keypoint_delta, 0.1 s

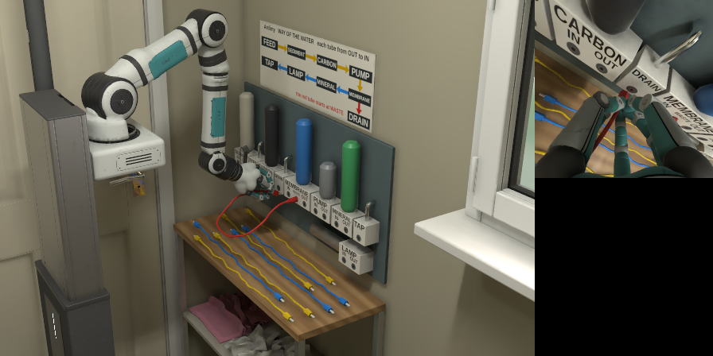R 2 955 2232, 69 57 45, 37 26 -89, 4, tips 0 -5 143, 4 4 140, -3 10 143, -13 7 147, -8 -10 145. Base. Camera 1956, 0 38 93, 100 1 0

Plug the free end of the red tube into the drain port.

R513500508491488529515505472t500523480i471504471m486465465r531469459l536522462
